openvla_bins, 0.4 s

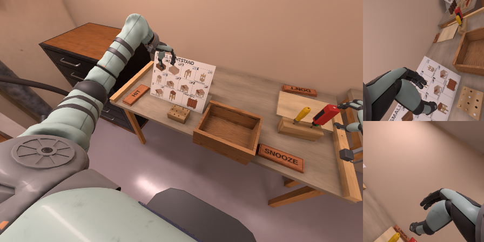R 502 -16 449, 16 -13 98, 13 -98 -15, 43, tips 13 12 105, 18 67 106, 4 67 105. L -65 -264 668, 2 60 80, -79 50 -35, 43, tips 13 -12 104, 18 -67 105, 4 -67 105. Base. Head 27 50. Camera 1442, -3 -61 -79

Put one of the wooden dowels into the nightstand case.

128 124 134 126 128 128 135 128 128 128 128 128 128 128 128 128 128 125 136 126 128 128 136 128 128 128 128 128 128 128 128 128 123 124 128 128 128
